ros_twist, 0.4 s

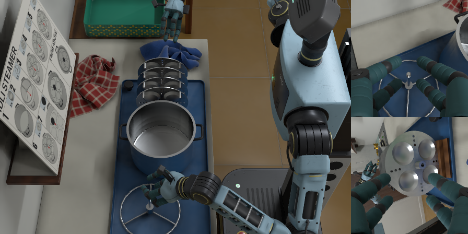R 452 -353 190, 21 86 -47, -17 -44 -88, 50, tips 19 -33 131, 19 33 131, -19 33 131, -19 -33 131. L 500 260 187, 68 -35 -64, -45 -89 0, 19, tips 19 17 131, 19 -18 130, -19 -18 130, -19 18 131. Base. Camera 435 930 1503, 0 -57 -82, -100 0 0

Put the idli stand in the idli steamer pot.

right_twist: {linear: {x: 0.000, y: 0.000, z: 0.000}, angular: {x: 0.00, y: 0.00, z: 0.00}}
right_gripper: {position: 0.050}
right_thumb: {thumb_x: 0.000, thumb_y: 0.000, thumb_z: 0.000}
right_index: {index_x: 0.000, index_y: 0.000, index_z: 0.000}
right_middle: {middle_x: 0.000, middle_y: 0.000, middle_z: 0.000}
right_ring: {ring_x: 0.000, ring_y: 0.000, ring_z: 0.000}
left_twist: {linear: {x: 0.033, y: -0.017, z: -0.034}, angular: {x: 0.00, y: 0.00, z: 0.00}}
left_gripper: {position: 0.019}
left_thumb: {thumb_x: 0.000, thumb_y: 0.003, thumb_z: 0.001}
left_index: {index_x: 0.000, index_y: -0.001, index_z: 0.003}
left_middle: {middle_x: 0.000, middle_y: -0.001, middle_z: 0.003}
left_ring: {ring_x: 0.000, ring_y: 0.002, ring_z: 0.002}
cmd_vel: {linear: {x: 0.000, y: 0.000}, angular: {z: 0.000}}
